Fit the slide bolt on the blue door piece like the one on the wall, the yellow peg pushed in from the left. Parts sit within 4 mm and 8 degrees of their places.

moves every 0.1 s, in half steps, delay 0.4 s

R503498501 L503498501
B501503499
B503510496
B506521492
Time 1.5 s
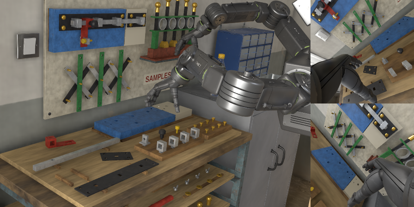C518 R537579663500600500413500550081t513490603i518589604m503590605r489590602l476588586e628532683 L514606569500600500587500451081t513510603i518411604m503410605r489410602l476412586e555567484

B509532489
B512542486
B514550483
B516556480
B518560478
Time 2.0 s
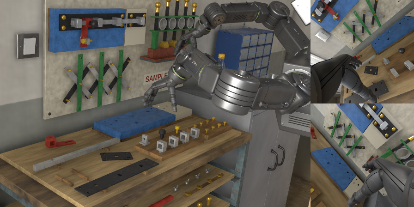C518 R535579662500600500414500551081t513490603i518589604m503590605r489590602l476588586e626532680 L510606568500600500586500449081t513510603i518411604m503410605r489410602l476412586e551566482

B519563477
B519564477
B519563477
B518559479
B516554481
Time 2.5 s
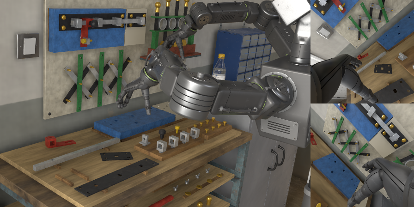C518 R520579649500600500418500557081t513490603i518589604m503590605r489590602l476588586e613533663 L488606556500600500583500443081t513510603i518411604m503410605r489410602l476412586e525566470

B514547483
B511540485
B508530489
B505520493
hold
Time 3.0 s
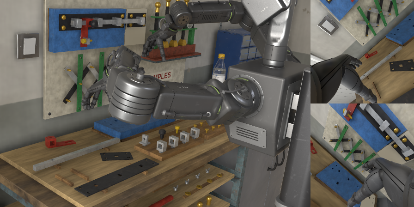C518 R501579636500600500422500563081t513490603i518589604m503590605r489590602l476588586e596532643 L463606547501600500578500437081t513510603i518411604m503410605r489410602l476412586e493566458

hold
hold
B500501500
Li501500500r500506501l500501500
Lm501500500r500528499l501515506
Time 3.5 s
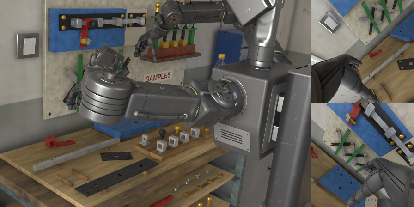C518 R495579632500600500424500565081t513490603i518589604m503590605r489590602l476588586e588532635 L454606544500600500576500435081t513510603i518411604m503410605r489410602l476412586e478566453

Li502500500r501551479l504541500
Lm502500500r502546457l506552478
Lr500525460l504535462
Lr501505476l502512468
Ll500500485
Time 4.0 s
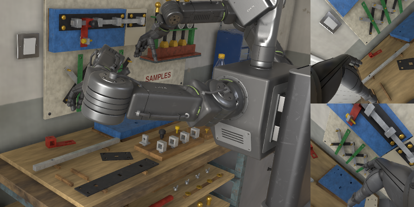C518 R495579632500600500424500565081t513490603i518589604m503590605r489590602l476588586e588532634 L454606544500600500576500435081t513510603i519411604m504410605r490430602l477422590e479567453

Lr500499497l500500495
Ll500499498
Rr500495501l500499500 Lr500500499l500500498
Ri501500500m501500500r500472498l501485506
Ri502500500m502500500r501448478l504459500
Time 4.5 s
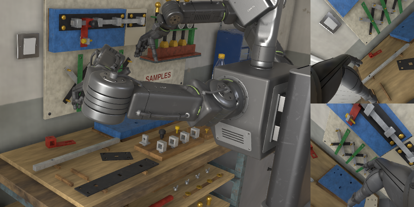C518 R495579632500600500424500565081t513490603i518589604m503590605r489590602l476588586e588532634 L454606544500600500576500435081t513511603i520411604m506410605r492467557l482467553e479567453

Rr502455460l506448478
Rr500477459l504465462
Rr501494479l502488468
Rr500499491l500501485
Rr501500496l500500495
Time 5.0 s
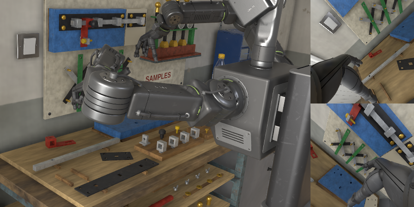C518 R495579632500600500424500565081t513490603i519589604m505590605r491546590l479556590e588532634 L454606544500600500576500435081t513511603i520411604m506410605r491467555l482467550e479567453

R504502491t500505501i500492501m500495500l500500497 L505504493t500495501i500508501m500505500
R507508475t500510501i500487501m500489500 L508514482t500490501i500513501m500511500
R509524451t500511501i500487500m500488500 L513534462t500489501i500513500m500512500
R513550426t500512500i500491500m500488500 L519562445t500488500i500509500m500512500
R515574406t500505500m500495500 L523588431t500495500m500505500
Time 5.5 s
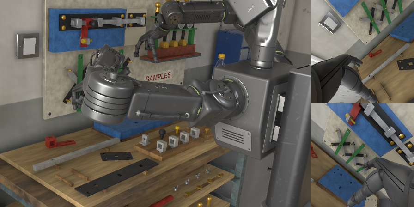C518 R495579632500600500424500565081t513490603i520588604m505589605r492534556l482533552e588532634 L454606544500600500576500435081t513510603i520412604m506411605r491467555l482467550e479567453

R515590394t500505500m500495500e461498481 L526606425501500502500t500495500m500505500
R517596389t500509500i500495500m500496500r500500499e450498473 L526614421t500491500i500505500m500504500l501500499
R517600389t500501500i500499500m500499500r499500500 L527618420t500499500i500501500m500501500l501500500e578558434
R518600388t500508500i500496500m500495500 L527618420t500492500i500504500m500505500
R518602388t500498500i500502500m501500500 L527614422t500502500i500498500m499500500
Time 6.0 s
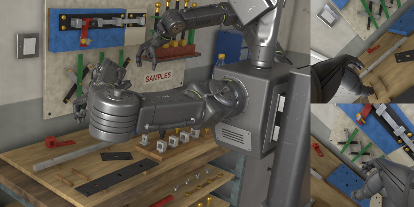C518 R496587621500600500424500565056t513504604i520572605m505574605r492534556l482533550e586532633 L457616535500600500576500435056t513496604i520428605m505426605r491467555l482467550e483574446

R518602388m500501500 L524602433m500499500e560508461
R517602386499500503500m500502500 L518586451m500498500e536492475
R516600387 L512564468e515486489
R516602387 L507538484
R518602388e402560434
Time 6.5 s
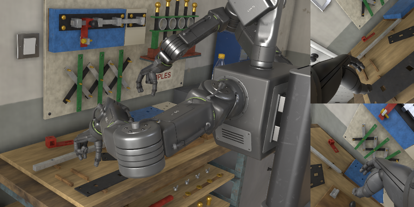C518 R499606599500600500424500565047t513510605i520570605m506570605r491534556l482533550e575532628 L461639520499600501576501435047t513490605i520430606m505430605r492467555l482467550e497586433

R518602388e403594448
R518602395e410626464
R514608409e421638467
R511606431
R508594458
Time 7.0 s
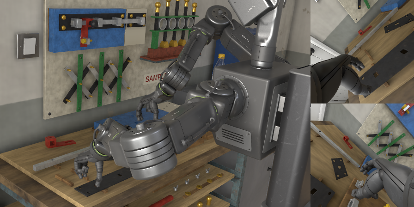C518 R501626578499600501424499565051t513508605i520571605m505571605r491534556l482533550e556539616 L462649515499600501576501435051t513492605i520429605m505429605r492467555l482467550e502584430

R506570478
R505542493 L504498500
hold
hold
hold
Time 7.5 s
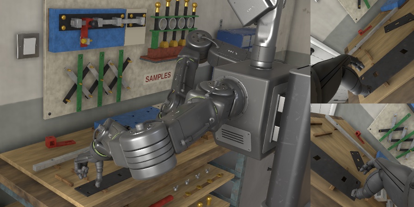C518 R503645563499600500424499565051t513508605i520571605m505571605r491534556l482533550e542561609 L462649515500600500576501435051t513492605i520429605m505429605r492467555l482467550e502585430

hold
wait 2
R504498500 L503498501
R505498501 L504496502
hold
hold
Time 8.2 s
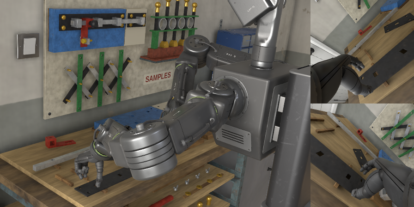C518 R503649563499600500424499565051t513508605i520571605m505571605r491534556l482533550e540565608 L462649515500600500576501435051t513492605i520429605m505429605r492467555l482467550e502585430

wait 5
R502508499 L502510499501500502500
R500518500500498500500e497522502 L500522500
R497526499e496528500 L499530498
R497528499e495532499 L499532498e483490507
Re496524498 L501524497e486490508
R502510499
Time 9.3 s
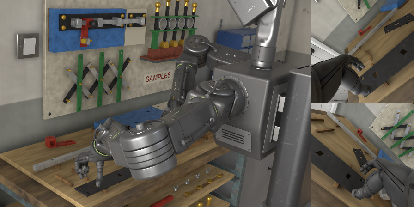C518 R503649563499600500424499565051t513508605i520571605m505571605r491534556l482533550e540565608 L463649515499600501576501435051t513492605i520429605m505429605r492467555l482467550e502585430

R502504499
hold
hold
hold
Rt500509500i500496500m500496500r501500499l500500499 L502502499501500502500t500499500i500505500m500506500
